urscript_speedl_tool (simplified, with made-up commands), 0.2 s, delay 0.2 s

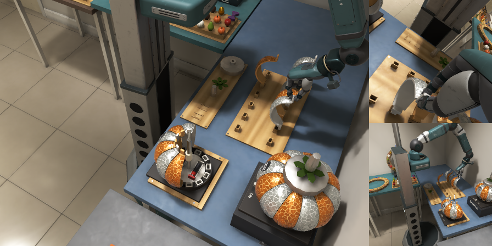R 354 779 704, 2 99 -12, -79 8 60, 0, tips 15 40 124, 17 56 125, 7 44 64. Base. Camera 978, 0 79 61, 100 0 0

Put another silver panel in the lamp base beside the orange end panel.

speedl(in_tool([0.134, 0.026, -0.061, 0.15, 0.57, 1.03]), a=5)
rq_move(255)
set_thumb([0.000, 0.000, 0.000])
set_index([0.000, 0.000, 0.000])
set_middle([0.000, 0.000, 0.000])
set_base([0.000, 0.000, 0.00])
